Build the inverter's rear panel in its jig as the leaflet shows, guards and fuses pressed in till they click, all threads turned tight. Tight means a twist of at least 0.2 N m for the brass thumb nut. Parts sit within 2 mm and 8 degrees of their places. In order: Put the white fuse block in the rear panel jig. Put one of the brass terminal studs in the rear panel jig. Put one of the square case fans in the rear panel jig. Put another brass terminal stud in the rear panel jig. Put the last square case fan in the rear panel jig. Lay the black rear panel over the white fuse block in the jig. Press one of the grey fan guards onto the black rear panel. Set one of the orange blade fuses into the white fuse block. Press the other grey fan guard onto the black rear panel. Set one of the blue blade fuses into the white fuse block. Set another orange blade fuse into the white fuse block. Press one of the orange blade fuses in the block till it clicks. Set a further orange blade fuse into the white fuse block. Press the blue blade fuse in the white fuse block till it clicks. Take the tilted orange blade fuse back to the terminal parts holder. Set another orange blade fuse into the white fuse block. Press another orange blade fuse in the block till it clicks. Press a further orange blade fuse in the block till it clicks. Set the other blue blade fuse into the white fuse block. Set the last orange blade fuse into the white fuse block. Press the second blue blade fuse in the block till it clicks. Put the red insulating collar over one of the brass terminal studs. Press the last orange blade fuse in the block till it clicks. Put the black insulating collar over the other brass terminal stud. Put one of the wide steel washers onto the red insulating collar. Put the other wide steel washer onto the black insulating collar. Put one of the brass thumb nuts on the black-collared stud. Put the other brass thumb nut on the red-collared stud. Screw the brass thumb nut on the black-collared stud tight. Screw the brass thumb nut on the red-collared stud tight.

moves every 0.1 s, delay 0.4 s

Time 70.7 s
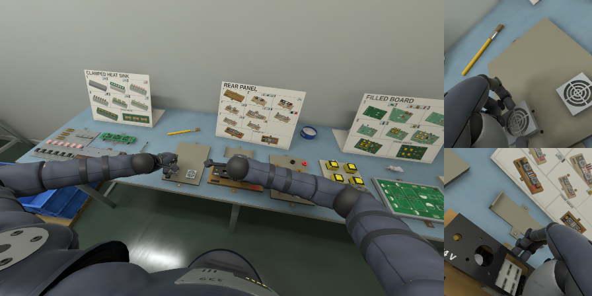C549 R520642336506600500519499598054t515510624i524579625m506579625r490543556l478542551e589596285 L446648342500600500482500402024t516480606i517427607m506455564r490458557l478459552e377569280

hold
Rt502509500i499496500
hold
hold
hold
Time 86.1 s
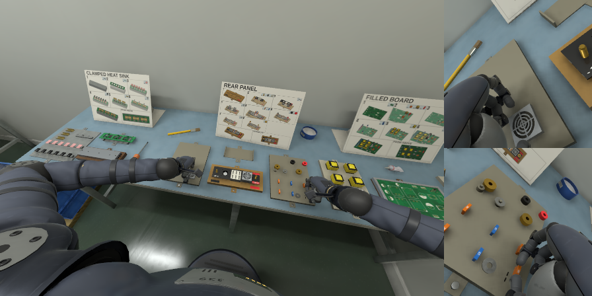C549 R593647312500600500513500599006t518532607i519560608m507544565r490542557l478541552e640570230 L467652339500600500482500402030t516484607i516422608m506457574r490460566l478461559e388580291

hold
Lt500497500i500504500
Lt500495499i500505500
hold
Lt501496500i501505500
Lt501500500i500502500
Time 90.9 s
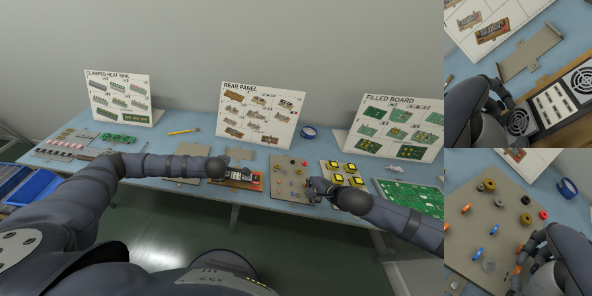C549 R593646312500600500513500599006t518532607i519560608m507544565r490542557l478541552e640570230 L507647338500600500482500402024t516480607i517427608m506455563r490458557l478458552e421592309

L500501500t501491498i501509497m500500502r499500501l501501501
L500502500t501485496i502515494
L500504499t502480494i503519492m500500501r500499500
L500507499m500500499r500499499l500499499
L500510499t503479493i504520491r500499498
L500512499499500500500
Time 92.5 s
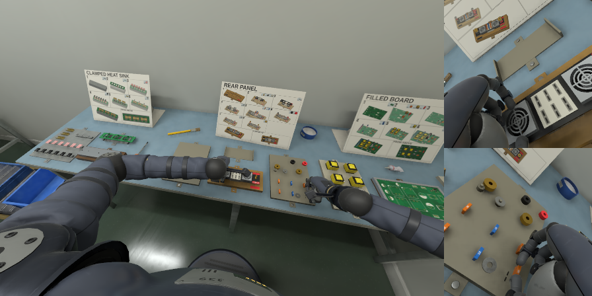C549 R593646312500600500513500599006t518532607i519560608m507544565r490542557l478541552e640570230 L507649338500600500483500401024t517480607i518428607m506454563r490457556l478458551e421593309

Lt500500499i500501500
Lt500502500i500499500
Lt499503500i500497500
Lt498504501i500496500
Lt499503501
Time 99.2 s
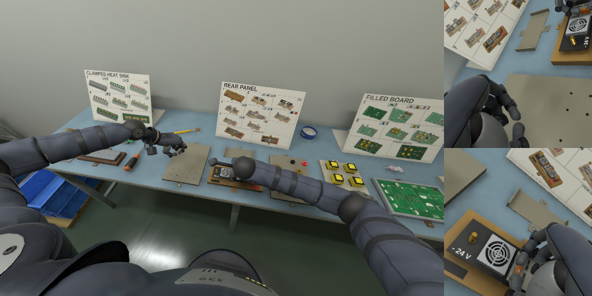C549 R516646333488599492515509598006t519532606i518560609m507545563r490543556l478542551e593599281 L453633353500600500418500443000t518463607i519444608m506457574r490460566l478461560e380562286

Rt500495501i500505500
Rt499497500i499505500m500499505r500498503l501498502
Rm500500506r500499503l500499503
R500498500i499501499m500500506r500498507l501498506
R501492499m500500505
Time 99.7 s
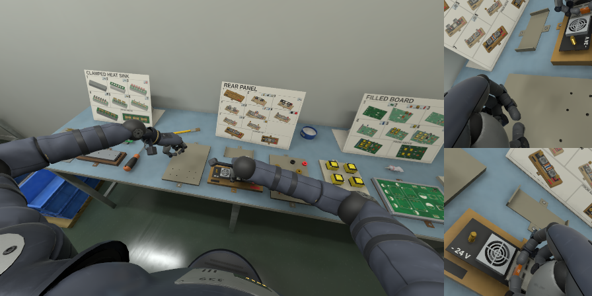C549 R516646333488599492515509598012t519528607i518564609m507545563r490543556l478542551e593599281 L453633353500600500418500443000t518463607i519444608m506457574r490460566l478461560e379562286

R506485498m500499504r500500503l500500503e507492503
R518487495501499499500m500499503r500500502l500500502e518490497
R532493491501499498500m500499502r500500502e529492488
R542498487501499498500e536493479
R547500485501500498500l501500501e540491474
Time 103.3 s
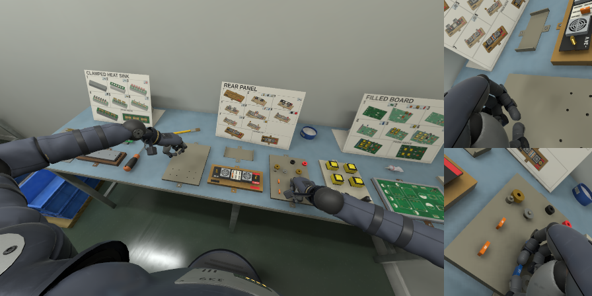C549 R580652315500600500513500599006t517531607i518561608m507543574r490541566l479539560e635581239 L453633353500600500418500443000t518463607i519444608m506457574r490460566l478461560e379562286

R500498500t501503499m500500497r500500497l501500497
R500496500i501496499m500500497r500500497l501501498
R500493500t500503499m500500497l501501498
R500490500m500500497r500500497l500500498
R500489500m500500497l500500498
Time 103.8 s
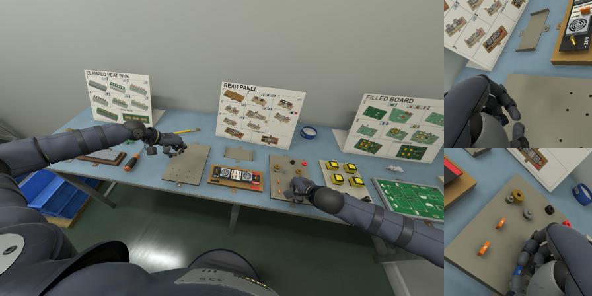C549 R580652315500600500513500599006t517531606i518560607m507543571r490541563l479539557e635581238 L453633353500600500418500443000t518463607i519444608m506457574r490460566l478461560e379562286

R499490500
R500494500m500501498r500501498l500501499
R500498500
hold
hold
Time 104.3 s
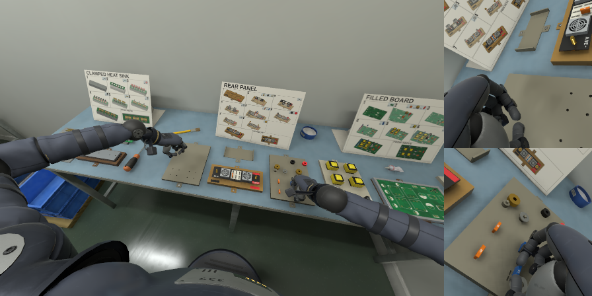C549 R580648315500600500513500599005t518532607i519560608m507543566r490541559l479540553e636579238 L453633353500600500418500443000t518463607i519444608m506457574r490460566l478461560e379562286

R490495502501500500500
R479491506e494506517
R467490510501500500500e488512528
R458492513501500500500e480519535
R451493514501501500500e474523539
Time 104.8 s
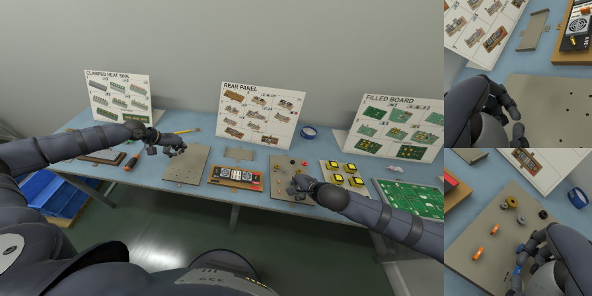C549 R578646315500600500513500599006t518532607i519560608m507544565r490541558l478541553e636580239 L453633353500600500418500443000t518463607i519444608m506457574r490460566l478461560e379562286

R449494515502501500500e469523540
R449496515e465522539
R449497514502500500500e462520537
R449498514502501500500e459517536
R449499515502501501500e457515533
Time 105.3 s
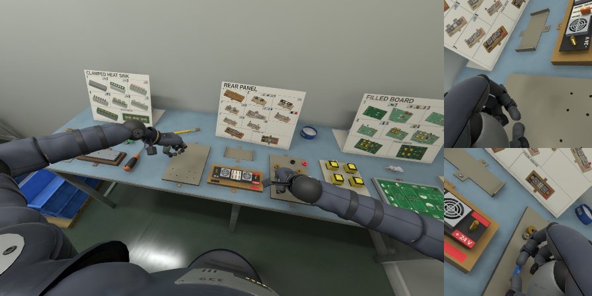C549 R556642322500600503513497599006t518532607i519560608m507544565r490541558l478541553e624589257 L453633353500600500418500443000t518463607i519444608m506457574r490460566l478461560e379562286

R451500515e457513528
R456502512501500500500e460510522
R468505508501500500500e470507514
R481509505
R493507502
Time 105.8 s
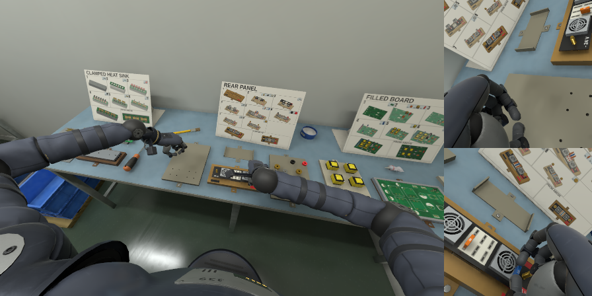C549 R529641330499600505514495599006t518532607i519560608m507544565r490541558l478541553e603598275 L453632353500600500418500443000t518463607i519444608m506457574r490460566l478461560e379562286

hold
R500500500
hold
hold
hold
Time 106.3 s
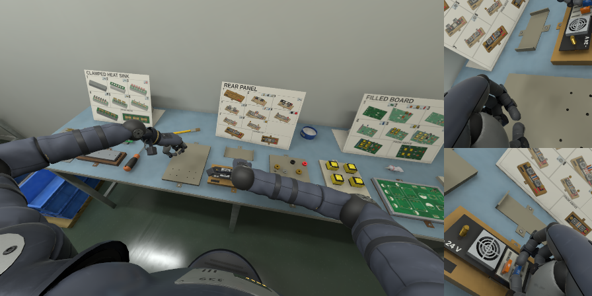C549 R519644332499600506514494599006t518532607i519560608m507544565r490541558l478541553e593600279 L453633353500600500418500443000t518463607i519444608m506457574r490460566l478461560e379562286

hold
R502501500501501503500
R502502501501501506500
R502502501
R501502500
R501502499
hold
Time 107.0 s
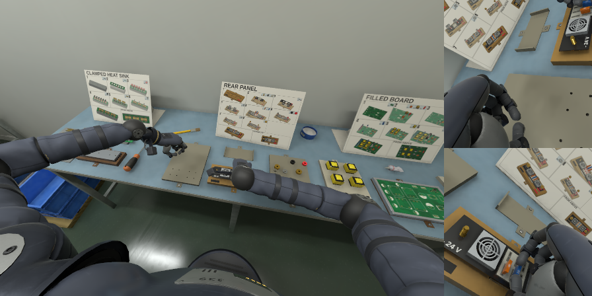C549 R519644333495600507516494599006t518532607i519560608m507544565r490541558l478541553e595601278 L453633353500600500418500443000t518463607i519444608m506457574r490460566l478461560e380562286

R500502500495500501500
R500503502490500502500
R500502502491500502500
R500503501495500501500
hold
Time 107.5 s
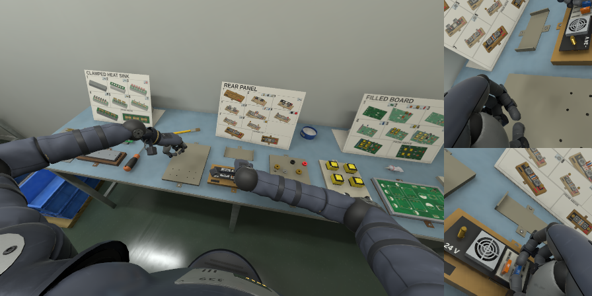C549 R520645333493600505516497599006t518532607i519560608m507544565r490541558l478541553e595601277 L453633353500600500418500443000t518463607i519444608m506457574r490460566l478461560e380562286

hold
hold
R501502500498500500500t500505497i501493497r500501500
Rt500508496i501491496m500500499r500501499l500501499
R500504501498500500500
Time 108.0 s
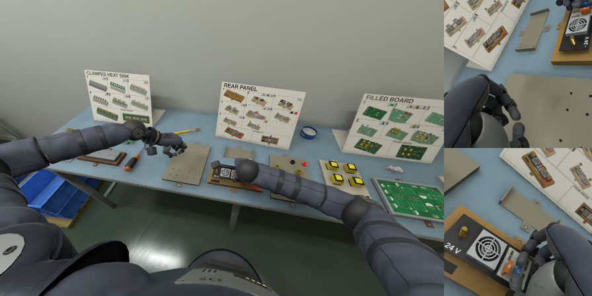C549 R519645333491600496516505599006t518532606i519561608m507544565r490541558l478541553e595601279 L453633353500600500418500443000t518463607i519444608m506457574r490460566l478461560e380562286

R500505500498500500500m500501498
R501506500t501508496r500501499l500500499
R501508500
R501508500499500500500
R501506500
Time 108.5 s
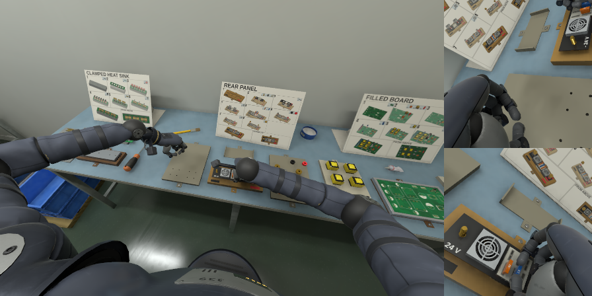C549 R519645333491599493516508598006t518532606i518561608m507544564r490542557l478542552e594600279 L453633353500600500418500443000t518463607i519444608m506457574r490460566l478461560e380562286

R502503500
R502500500
R501500500
Rt499508496i502490495
hold
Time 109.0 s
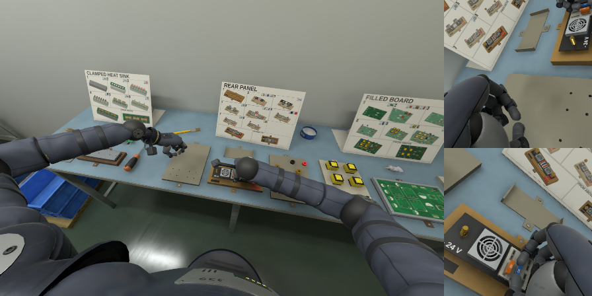C549 R519646333491599492515509598006t519532606i518561608m507545563r490543556l478542551e594601279 L453633353500600500418500443000t518463607i519444608m506457574r490460566l478461560e380562286

hold
Rt500504498i501495497
Rt501500500i499500500
Rt500498500i500502500
Rt500497500i500503500
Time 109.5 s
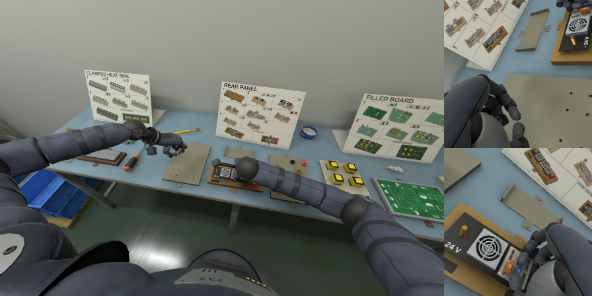C549 R519646333491599492516509598006t519532606i518561608m507545563r490543556l478542551e594601279 L453633353500600500418500443000t518463607i519444608m506457574r490460566l478461560e380562286

Rt500495502i500504500
Rt499495501i499505500m500499503r500499502l500499501
Rt499498500m500499506r500500504l500500503
Rt499500499r500499504l501499503
R501495499m500500506l501498506
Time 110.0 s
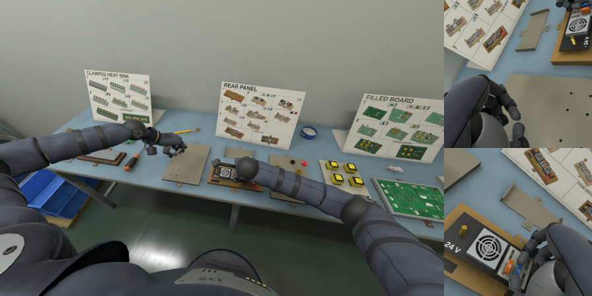C549 R519646333491599492516509598010t519530606i518563608m507545563r490543556l478542551e594601279 L453633353500600500418500443000t518463607i519444608m506457574r490460566l478461560e379562286

R504487498m499500505r500497504e505492504
R514485495501500499500m499499505r500498504l500500503
R529490491501499498500r500499504l500500502
R542497486502499498500
R549501483502499497500r500500502
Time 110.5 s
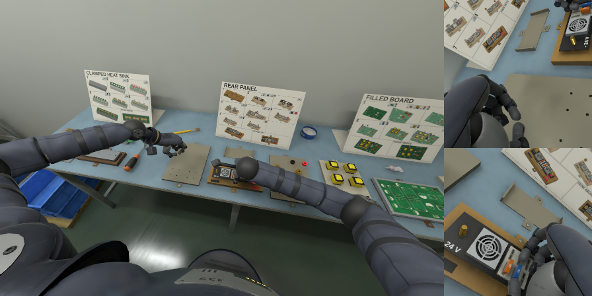C549 R520645332491599492515509598014t518527607i517567608m507544570r490542561l478539556e595599279 L453633353500600500418500443000t518463607i519444608m506457574r490460566l478461560e379562286

R552503481502499497500e543488467
R552504482503499497500e542484464
R550506482503499497500
R547508483502499498500
R540510486501499498500
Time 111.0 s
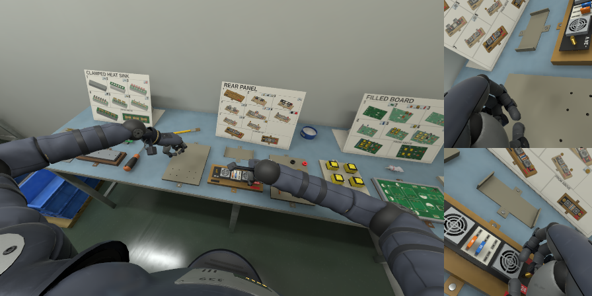C549 R539641326495600495515505599013t518527606i517568608m506543574r490540566l478539559e614595267 L453632353500600500418500443000t518463607i519444608m506457574r490460566l478461560e379562286

R529511490501499498500
R516509495
R506505498
hold
hold
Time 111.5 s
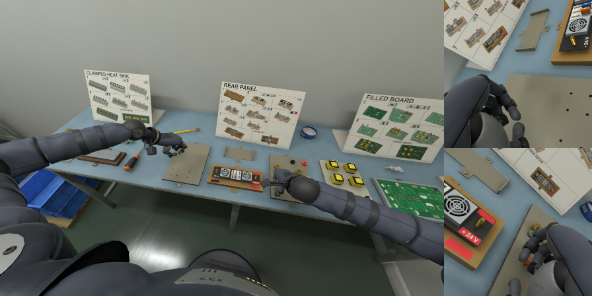C549 R564646318500600500513500599013t518527606i517568608m506543574r490540566l478539559e629588249 L453632353500600500418500443000t518463607i519444608m506457574r490460566l478461560e379562286

R500503500
R500506500
R500509500
R500510500
R500508499
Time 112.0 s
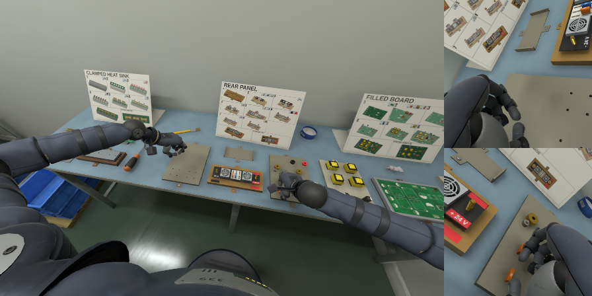C549 R566647317500600500512500599013t518527606i517568608m506543574r490540566l478539559e630587247 L453633353500600500418500443000t518463607i519444608m506457574r490460566l478461560e379562286

R500505499
R501503500
hold
R500500500
Rt500504500i501495500
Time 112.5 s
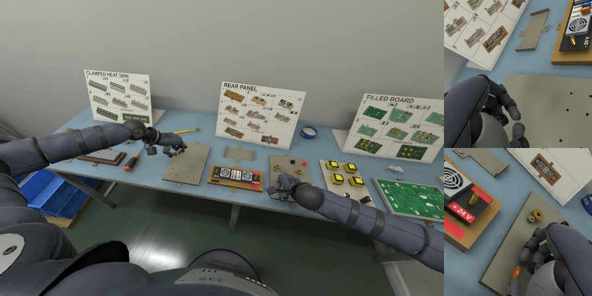C549 R566652317500600500512500599013t518527606i517568608m506543574r490540566l478539559e629589247 L453633353500600500418500443000t518463607i519444608m506457574r490460566l478461560e379562286

Rt500505500
Ri501494500
Ri501494500
Ri501494500
Rt500498499i500498498
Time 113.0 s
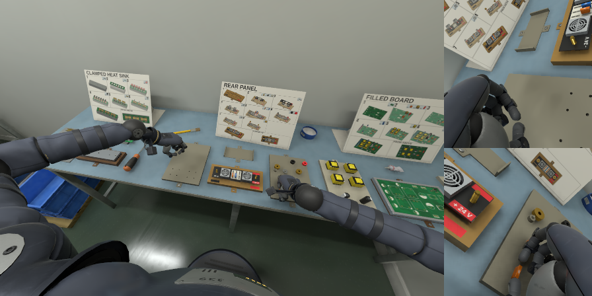C549 R566652317500600500512500599009t518530606i518564608m506543574r490540566l478539559e629589247 L453633353500600500418500443000t518463607i519444608m506457574r490460566l478461560e379562286

Rt500501498i500498497m500500498r500501498l501500499
Rt500503498m501500497r500500497l501501497
Rt500504499i500497499m501500497
R500498500m500500497r500500497l501500497
R500496500m500500497r500500497l500500498
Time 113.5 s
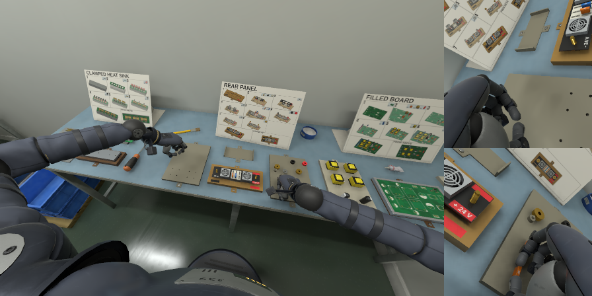C549 R566652317500600500512500599007t518530606i519560607m506543574r490540566l478539559e629589247 L453633353500600500418500443000t518463607i519444608m506457574r490460566l478461560e379562286

R500493500m500500497r500500497l500500498e502494503
R500490500m500500497r500500497l500500498
R500489500
R500490500m500500497r500501498l500501498
hold
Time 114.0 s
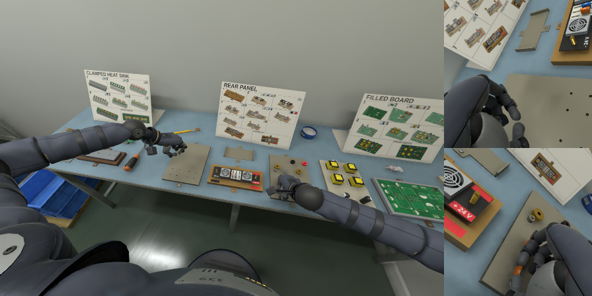C549 R566651317500600500512500599005t518532606i518561608m506543569r490540561l479540555e630588247 L453633353500600500418500443000t518463607i519444608m506457574r490460566l478461560e379562286

R500498500
Rm500501499r499501499
hold
R498499500
R492495503
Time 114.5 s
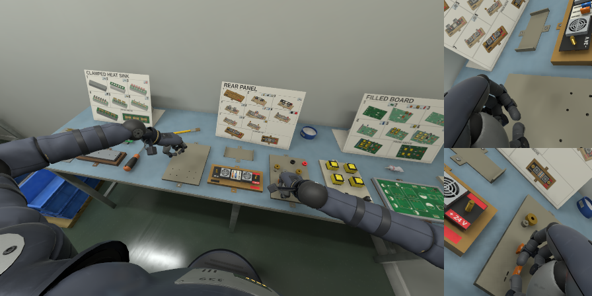C549 R566647317500600500512500599005t518532607i518561608m506544565r490541558l479541552e630586247 L453633353500600500418500443000t518463607i519444608m506457574r490460566l478461560e379562286

R483491506501500500500
R472490509502500501500
R463490512
R458492515502500501500e472515533
R455494516502500501500e468515534
R453496516502500501500e465515532
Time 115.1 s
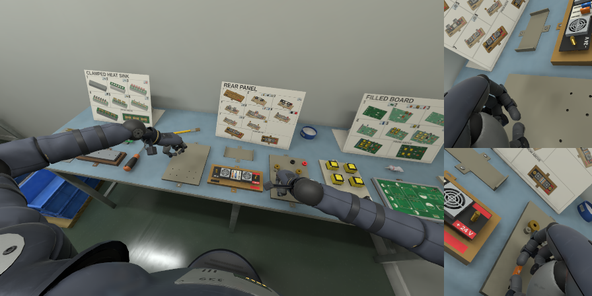C549 R557643320499600502512499599006t518532607i518561608m506544564r490542558l478541552e627589253 L453632353500600500418500443000t518463607i519444608m506457574r490460566l478461560e379562286

R453498515502500501500e463514530
R457499514502500501500e465512525
R462501512502500501500e468510520
R473506509502499501500e477507512
R484509505
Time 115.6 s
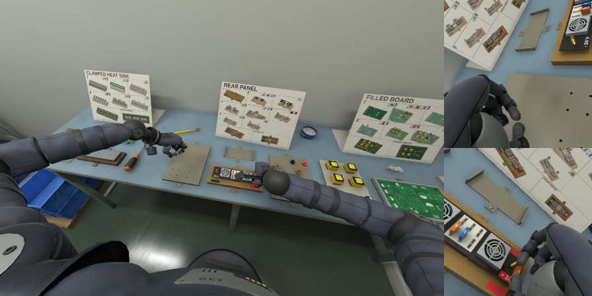C549 R533641328497600505512496599006t518532607i518561608m506544564r490542558l478541552e609597270 L453633353500600500418500443000t518463607i519444608m506457574r490460566l478461560e379562286

R494507501
hold
hold
hold
R500500500
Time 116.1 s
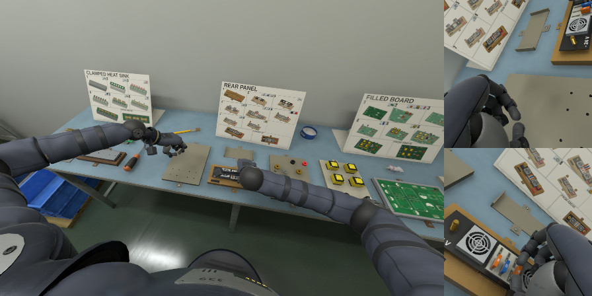C549 R523644332496600507511494599006t518532607i518561608m506544564r490542558l478541552e598601276 L453633353500600500418500443000t518463607i519444608m506457574r490460566l478461560e379562286

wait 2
R501501501
R501502501
R501503501
R501503500
hold
R501501499499501500500
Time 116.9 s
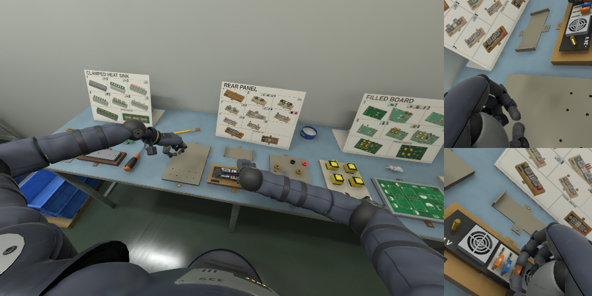C549 R523644332496600507512494599006t518532607i518561608m506544564r490542558l478541552e598601276 L453633353500600500418500443000t518463607i519444608m506457574r490460566l478461560e379562286

R500501500494501500500
R500502502490500501500
R500502502491499501500
R500502501495500501500
R500502500
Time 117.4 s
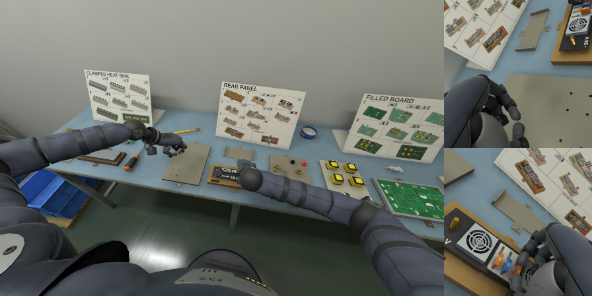C549 R523645332496600501512499599006t518532606i518561608m506544564r490542558l478541552e598601276 L453633353500600500418500443000t518463607i519444608m506457574r490460566l478461560e379562286

hold
hold
R500502500499500500500t500504497i501493497r500501500
R500503500498500500500t500507496i502490496
R500504500498500500500r500501499l500501499
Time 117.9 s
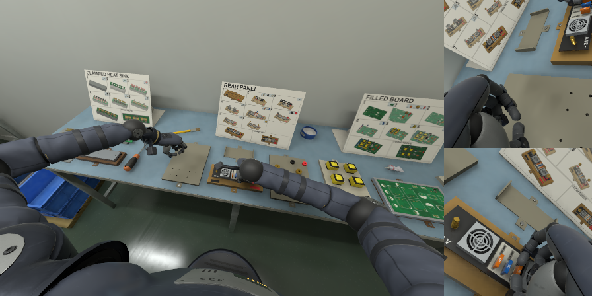C549 R523645332495600495512506599005t518532606i518561608m506544564r490542558l478541552e597600277 L453633353500600500418500443000t518463607i519444608m506457574r490460566l478461560e379562286

R500505500498500500500m500501499
R500506500i502490495
R501507500498500500500
R501507500
hold
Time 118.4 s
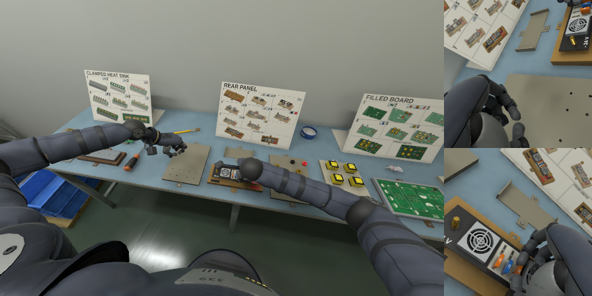C549 R523645333494600493512508599006t518532606i518561608m506545564r490543557l478542551e597600278 L453633353500600500418500443000t518463607i519444608m506457574r490460566l478461560e379562286

R501504499
R501501499
hold
hold
hold
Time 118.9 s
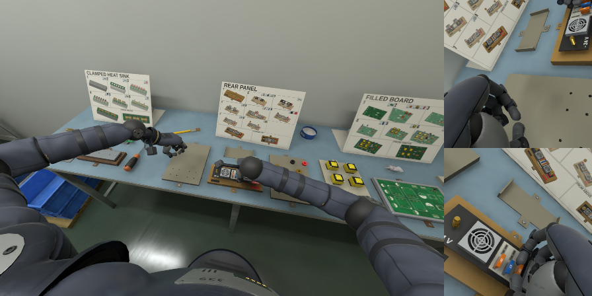C549 R523646332494599491512509599006t518532606i519561608m506545563r490543557l478542551e597600278 L453633353500600500418500443000t518463607i519444608m506457574r490460566l478461560e380562286

R501501500t500504498i500495498
Rt500499500i500499500
Rt500498500i500501500
Rt500496501i500503500
Rt500495502i500505500
Rt500496500
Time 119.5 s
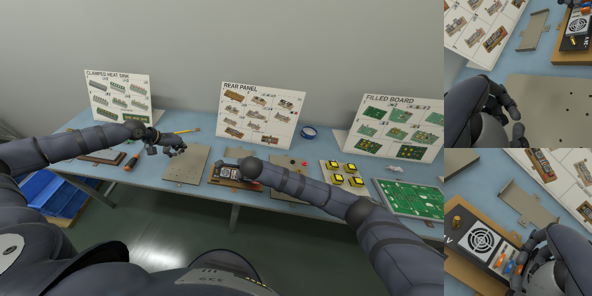C549 R523646332494599491512510599006t518532606i519561608m506545563r490543557l478542551e597600278 L453633353500600500418500443000t518463607i519444608m506457574r490460566l478461560e380562286

Rt499499499i499503499m500499504r500499504l500500502
Rt499500499m500498507l501498505
R501495500m500498508l500499503 L506499498500498500500
R502486499m500500506r500498504l501498505 L516497495500494500500
R512484498501500500500i499500500m500500504r500498504e513490500 L528497490500490500500
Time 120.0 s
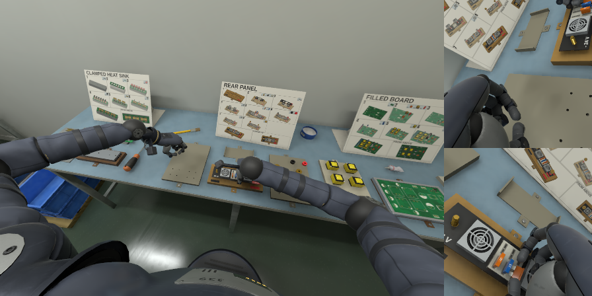C549 R523646332494599491512510599014t518527606i519566608m506545564r490542557l478542552e597600277 L453633353500600500418500443000t518463607i519444608m506457574r490460566l478461560e379562286

R528489497 L539499486500486501500
R544495495502500499500r500500502l500500502 L546501485500483501500
R552499494502500499500 L549502485500482500500e524516526
R555501494502500499500r500501501 L549503484500481500500e528519528
R555502494501500499500 L549504484500481500500e536524530
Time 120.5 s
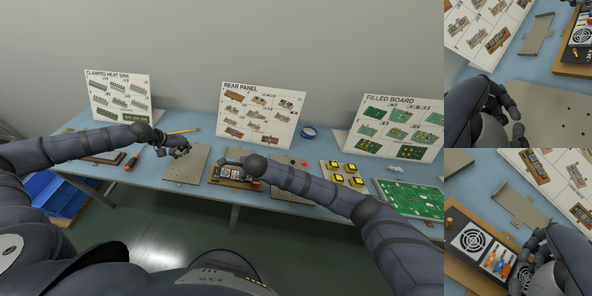C549 R529641332495600492512509599013t517527606i517567607m506543573r490540564l479539558e603597276 L464632349500600500426499432000t518463607i519444608m506457574r490460566l478461560e382564289

R555503493502500499500r500500501 L549505484501481499500e542528529
R555503494502500498500 L549507484501481500500e549530528
R555504493502500498500 L548508484500482500500e555529525
R555505494502501499500 L546509485500483500500e557527520
R553506494502501499500 L538511487500485500500e550523513
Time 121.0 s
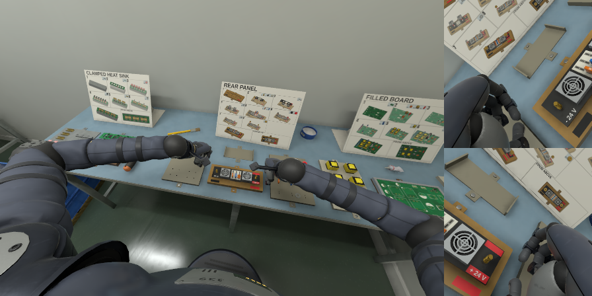C549 R561641328497600496512504599013t517527606i517567607m506543574r490540566l479539560e623590259 L492634340500600500456500410000t518463607i519444608m506457574r490460566l478461560e399575304

R551507494 L527512491500489500500
R542508495501500499500 L515510495500494500500
R531509497 L506505497
R517508498501500499500
R507504499
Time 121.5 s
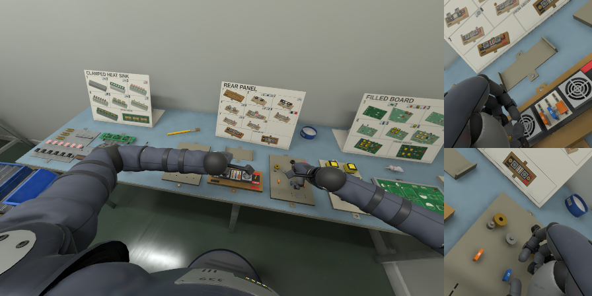C549 R586644325499600499513501599013t517527606i517567607m506543574r490540566l479539560e635580241 L511639334500600500480500402000t518463607i519444608m506457574r490460566l478461560e424589313

hold
hold
hold
R500503500 L503505500
R500507500 L506510500
